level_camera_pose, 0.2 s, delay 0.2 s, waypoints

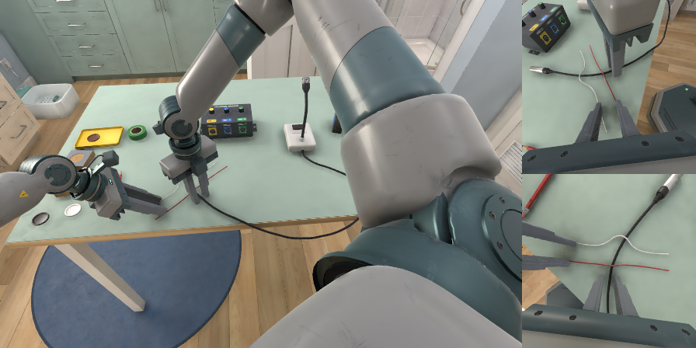R -166 583 447, 0 100 0, 69 0 72, 23. L -272 579 412, 47 83 31, 55 0 -83, 33. Camera 1398, 0 74 67, 100 0 0
R458646362500600500569500572023 L432645353547583531555500417033

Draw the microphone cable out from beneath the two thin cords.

R458646362500600500569500572018 L432645353547583530554500416033
